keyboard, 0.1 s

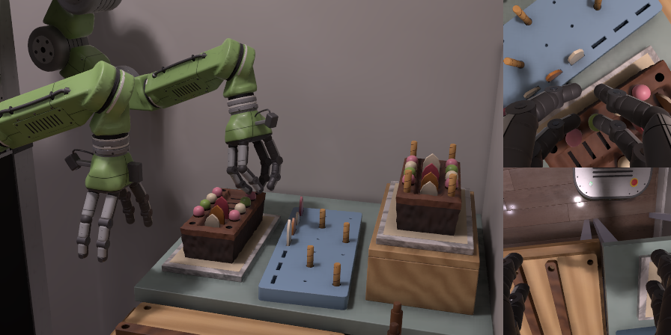R -231 470 1031, 0 100 0, 36 0 93, 126, tips 18 -74 147, 18 74 147, -18 74 147, -18 -74 147. L 15 455 1234, 20 94 -26, -78 -1 -62, 12, tips 18 14 147, 18 -14 147, -18 -14 147, -18 14 146. Base. Camera 587, 0 32 95, 100 0 0

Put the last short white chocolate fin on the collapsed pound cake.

L> d11 f5 w7 k1 e8
